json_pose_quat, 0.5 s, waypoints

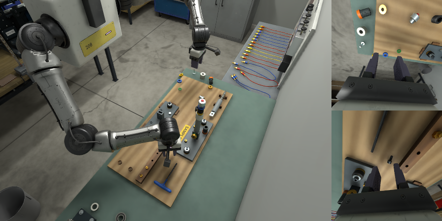R 542 -166 63, 0 0 -100, -81 -59 0, 34. L 432 327 183, 0 0 -100, -1 -100 0, 40. Base. Camera 754 -534 865, -33 54 -77, 86 51 -1
{"right": {"position": [0.542, -0.166, 0.063], "rotation": [0.001, -0.891, 0.455, 0.001], "gripper": 0.034}, "left": {"position": [0.432, 0.327, 0.183], "rotation": [0.001, -1.000, 0.005, 0.000], "gripper": 0.040}, "base": [0.000, 0.000, 0.000]}

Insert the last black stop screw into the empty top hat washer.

{"right": {"position": [0.536, -0.160, 0.055], "rotation": [0.001, -0.736, 0.677, 0.002], "gripper": 0.023}, "left": {"position": [0.432, 0.326, 0.184], "rotation": [0.000, -1.000, 0.000, 0.000]}}
